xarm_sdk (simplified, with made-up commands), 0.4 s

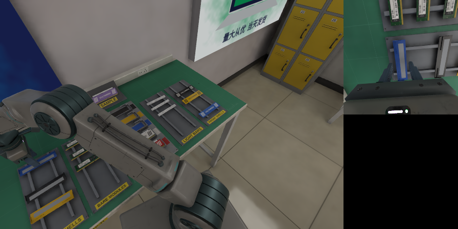R 515 474 44, 0 -1 -100, -97 -23 0, 44. Base. Camera -6 116 674, 59 -29 -76, -44 -90 0
arm.set_servo_cartesian([515.3, 474.3, 44.1, 179.8, -0.3, -76.5])
arm.set_gripper_position(339)
base.move(0.0, 0.0, 0.0)

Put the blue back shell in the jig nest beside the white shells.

arm.set_servo_cartesian([514.0, 474.5, 37.4, 179.9, -0.1, -76.4])
